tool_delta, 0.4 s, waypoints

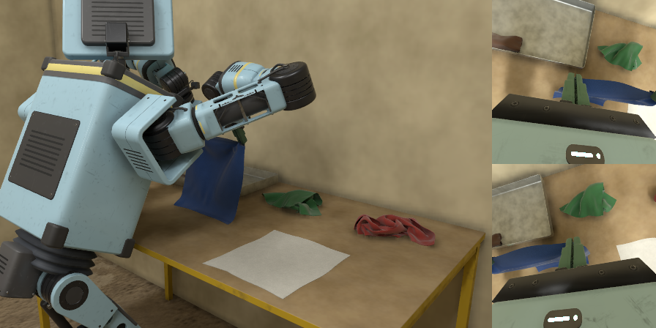R -10 307 1460, 35 84 42, 76 1 -65, 2. L -153 304 1581, 36 84 40, 75 -1 -66, 2. Base. Camera 1366, 0 26 97, 100 -1 0

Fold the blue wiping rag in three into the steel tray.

R552475458499503500498 L552472457501504500498
